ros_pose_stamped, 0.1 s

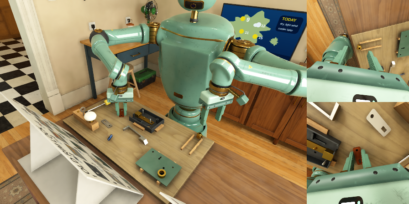R 483 -100 27, 0 0 -100, 70 -71 0, 21. L 382 275 127, 0 0 -100, 89 -45 0, 60. Base. Camera 938 426 551, -66 -50 -56, -62 78 4
right_pose: {position: {x: 0.4826, y: -0.0999, z: 0.0271}, orientation: {x: 0.925, y: 0.381, z: -0.001, w: 0.001}}
right_gripper: {position: 0.0212}
left_pose: {position: {x: 0.3819, y: 0.2754, z: 0.1272}, orientation: {x: -0.852, y: -0.523, z: 0.000, w: 0.001}}
left_gripper: {position: 0.0595}
base: {forward: 0.0000, left: 0.0000, turn_left: 0.000}

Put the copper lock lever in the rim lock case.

right_pose: {position: {x: 0.4826, y: -0.1000, z: 0.0246}, orientation: {x: 0.925, y: 0.381, z: -0.002, w: 0.000}}
right_gripper: {position: 0.0000}
left_pose: {position: {x: 0.3821, y: 0.2754, z: 0.1274}, orientation: {x: -0.852, y: -0.523, z: 0.000, w: 0.001}}
base: {forward: -0.0002, left: 0.0000, turn_left: 0.000}
